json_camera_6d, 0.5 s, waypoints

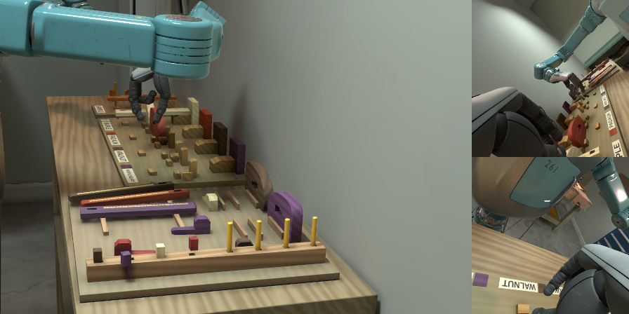R -179 -86 1404, -6 95 32, -95 -16 28, 11, tips 15 29 124, 15 65 125, 6 44 74. L -334 -251 1719, 28 95 -16, -53 30 79, 5, tips 15 -37 124, 21 -56 125, 4 -57 125. Base. Camera 424, 4 -96 -28
{"right": {"position": [-0.179, -0.086, 1.404], "rotation": [-0.316, 0.283, -0.906, -0.947, -0.159, 0.280], "gripper": 0.011, "thumb": [0.015, 0.029, 0.124], "index": [0.015, 0.065, 0.125], "middle": [0.006, 0.044, 0.074]}, "left": {"position": [-0.334, -0.251, 1.719], "rotation": [-0.797, 0.136, -0.588, -0.534, 0.296, 0.792], "gripper": 0.005, "thumb": [0.015, -0.037, 0.124], "index": [0.021, -0.056, 0.125], "middle": [0.004, -0.057, 0.125]}, "base": [0.000, 0.000, 0.000]}

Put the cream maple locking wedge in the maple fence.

{"right": {"position": [-0.091, -0.010, 1.234], "rotation": [0.139, 0.290, -0.947, -0.988, -0.020, -0.151], "gripper": 0.011, "thumb": [0.015, 0.028, 0.124], "index": [0.016, 0.065, 0.125], "middle": [0.006, 0.043, 0.074]}, "left": {"position": [-0.334, -0.251, 1.720], "rotation": [-0.797, 0.136, -0.589, -0.534, 0.296, 0.792], "gripper": 0.005, "thumb": [0.015, -0.036, 0.124], "index": [0.021, -0.056, 0.125], "middle": [0.004, -0.057, 0.125]}, "base": [0.000, 0.000, 0.000]}
